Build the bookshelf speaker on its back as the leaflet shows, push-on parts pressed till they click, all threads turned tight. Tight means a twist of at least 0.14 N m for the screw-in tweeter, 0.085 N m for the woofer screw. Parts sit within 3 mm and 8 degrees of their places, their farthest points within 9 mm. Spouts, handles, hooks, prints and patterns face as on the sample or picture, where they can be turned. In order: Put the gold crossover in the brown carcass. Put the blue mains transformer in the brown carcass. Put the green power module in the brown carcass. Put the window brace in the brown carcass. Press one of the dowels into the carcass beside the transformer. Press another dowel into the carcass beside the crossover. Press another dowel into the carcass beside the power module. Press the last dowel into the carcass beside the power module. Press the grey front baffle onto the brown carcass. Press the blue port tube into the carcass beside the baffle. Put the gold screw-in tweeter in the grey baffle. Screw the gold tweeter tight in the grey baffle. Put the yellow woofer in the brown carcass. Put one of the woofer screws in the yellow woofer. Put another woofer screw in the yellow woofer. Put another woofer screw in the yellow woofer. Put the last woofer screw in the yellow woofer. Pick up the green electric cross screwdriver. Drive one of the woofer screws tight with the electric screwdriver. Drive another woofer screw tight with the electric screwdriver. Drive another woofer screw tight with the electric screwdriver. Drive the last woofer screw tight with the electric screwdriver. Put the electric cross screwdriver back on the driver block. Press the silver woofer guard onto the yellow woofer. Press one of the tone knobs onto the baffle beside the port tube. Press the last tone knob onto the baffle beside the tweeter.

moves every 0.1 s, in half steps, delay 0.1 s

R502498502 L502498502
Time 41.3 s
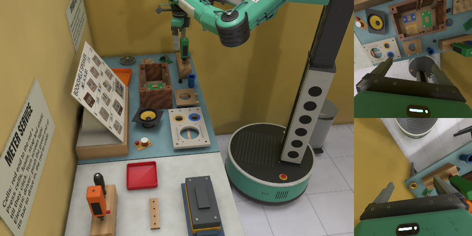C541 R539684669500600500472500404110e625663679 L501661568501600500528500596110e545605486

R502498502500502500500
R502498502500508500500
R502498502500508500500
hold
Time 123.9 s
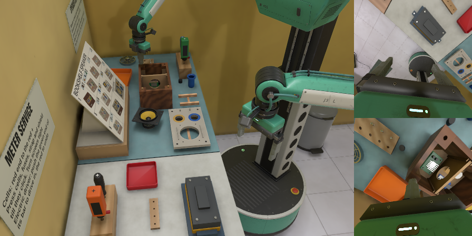C541 R447707605498600500578502438000e504599655 L556661405500600500439500579110e647605393

R505516503
R504498501
R502492502
R502490502500500500516
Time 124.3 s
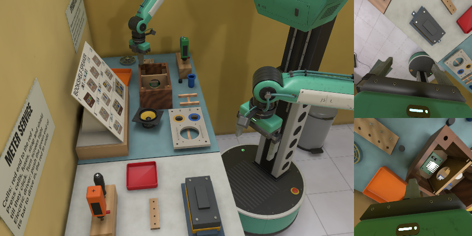C541 R447707605499600500578501438000e504598655 L555661405501600500439500579110e647606392

hold
R506494499
hold
hold
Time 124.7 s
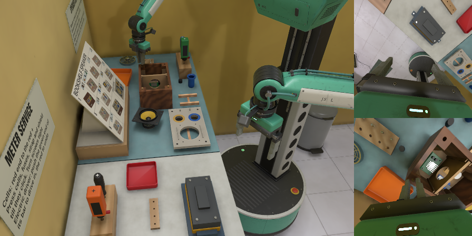C541 R447706605499600500578501438016e504597656 L556661405501600500439500579110e648605392

R500508500
R502514500
R504512499
R502506500
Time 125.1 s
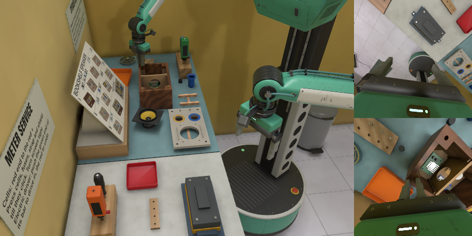C541 R447709605499600500578501438016e504599655 L555661405501600500439500579110e648605392

hold
hold
R502498502500500500484
hold
hold
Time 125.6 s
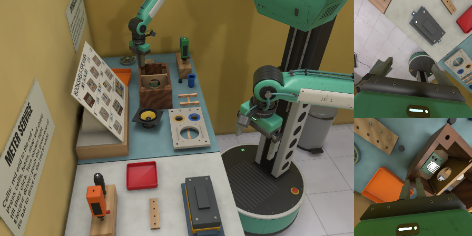C541 R447709605499600500578501438016e504600655 L555661405501600500439500579110e648605392

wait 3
R502496500
R502494500
hold
hold
R502494500500500500513
hold
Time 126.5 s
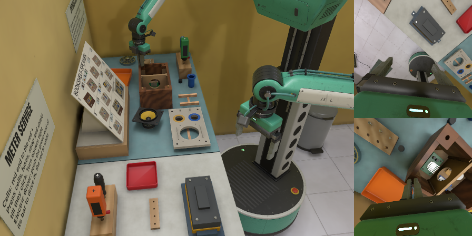C541 R447709605499600500578501438006e504600655 L555661405501600500439500579110e648605392

hold
hold
R502496502
R502480502
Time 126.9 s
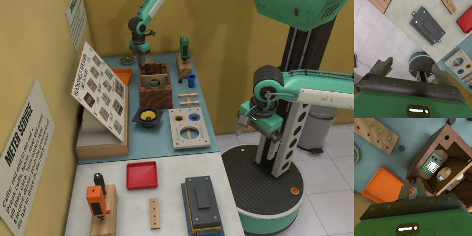C541 R447709605499600500578501438019e504600655 L555661405501600500439500579110e648605392

R504468507500500500508
R504472526
R503486549
R503508577
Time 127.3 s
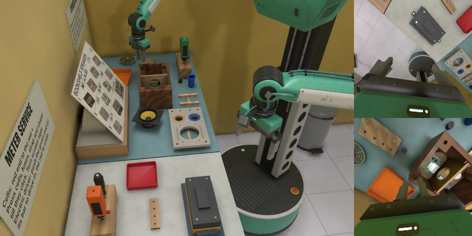C541 R447704609499600500578501438027e504594657 L555661405501600500439500579110e648605392

R504528600
R503544604
R503558596
R503574571
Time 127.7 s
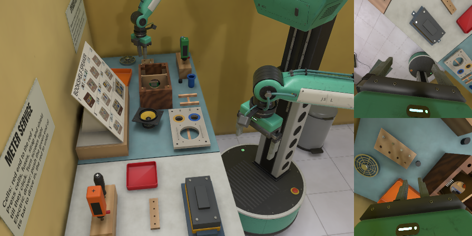C541 R446711630500600500578500438027e506590660 L555661405501600500439500579110e648605392

R502580545
R502566520
R501544506
R502522500
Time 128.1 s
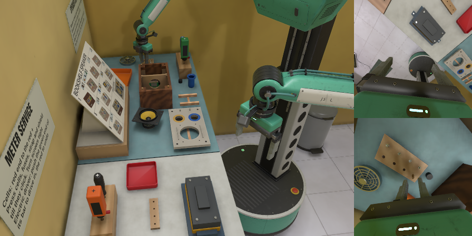C541 R446727639500600500578500438027e508604657 L555661405501600500439500579110e648605392

hold
hold
hold
R502508500
R502516500
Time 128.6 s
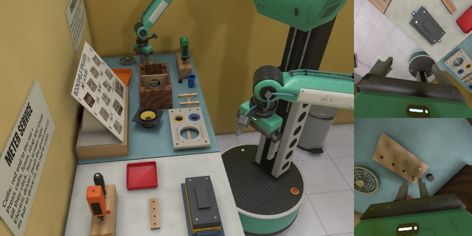C541 R446729639500600500578501438027e509607655 L555661405501600500439500579110e648605392

R502508500
hold
R502502500
R504512499500500502472
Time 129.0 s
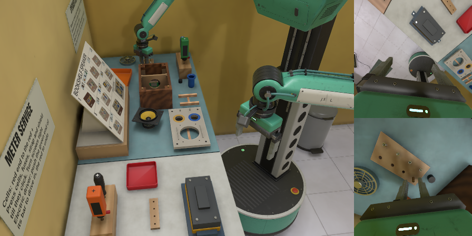C541 R446732639500600500578501438027e509609654 L555661405501600500439500579110e647605392

R502510500
hold
hold
R504494499
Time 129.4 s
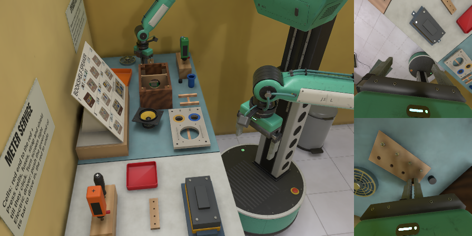C541 R446734639499600501578501438007e509611653 L555661405501600500439500579110e648605392

R504478499
R505458497
R515432486
R531414475
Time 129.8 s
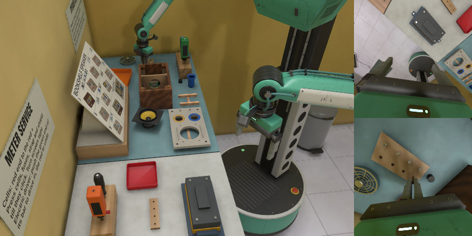C541 R446729638499600501578502438006e509606656 L555661405501600500439500579110e648605392

R548410457
R563420441
R573434433
R578442427
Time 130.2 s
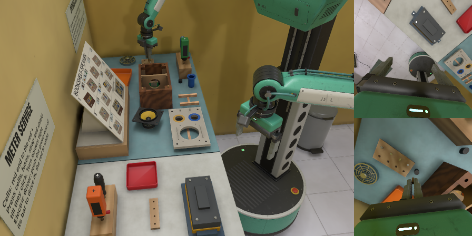C541 R456711629498600501579502438006e507585662 L555661405501600500439500579110e648605392

R578450427
R573456433
R560476446
R543496462
